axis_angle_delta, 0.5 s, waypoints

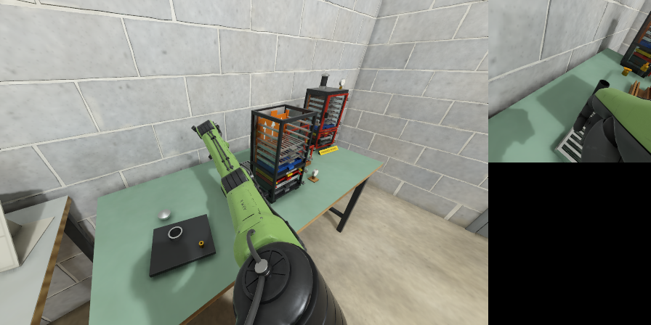R 518 -710 854, 26 -3 -96, -25 -97 -3, 29, tips 16 17 107, 16 77 107, 6 44 74, -10 40 66. Base. Head -66 32. Camera 86 -82 1276, 34 -78 -52, -91 -41 0

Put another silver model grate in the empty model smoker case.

position: -15.6 -6.0 -8.5; rotation: 0.19 0.67 -0.71 23.4; thumb: 0.0 0.0 0.0; index: 0.0 0.0 0.0; middle: 0.0 0.0 0.0; ring: 0.0 -0.1 0.0
base: 0.0 0.0 0.0
